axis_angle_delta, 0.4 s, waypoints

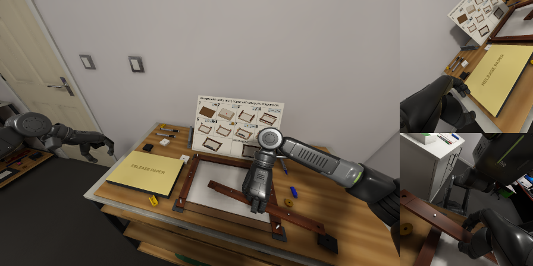R 362 -195 75, -1 -7 -100, -88 47 -2, 25, tips 15 26 125, 24 66 126, 6 66 125, -10 43 56, -22 42 51. L 522 397 136, 0 0 -100, -79 61 0, 40, tips 15 -19 124, 24 -74 126, 7 -74 126, -10 -40 66, -21 -39 60. Base. Head 0 30. Camera 135 1 531, 81 0 -59, 0 -100 0

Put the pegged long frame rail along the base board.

right position: -1.0 6.0 0.3; rotation: 0.32 0.05 0.95 7.4; gripper: 1.1; thumb: 0.1 1.2 -0.3; index: -0.1 -0.7 -0.2; middle: 0.0 -0.5 -0.2; ring: 0.0 -0.1 0.0; little: 0.1 -0.1 0.1
left position: 0.0 0.1 -0.1; gripper: 4.0; thumb: 0.0 0.0 0.0; index: 0.0 0.0 0.0; middle: 0.0 0.0 0.0; ring: 0.0 0.0 0.0; little: 0.0 0.0 0.0
base: 0.0 0.0 0.0
head: -0.1 0.0
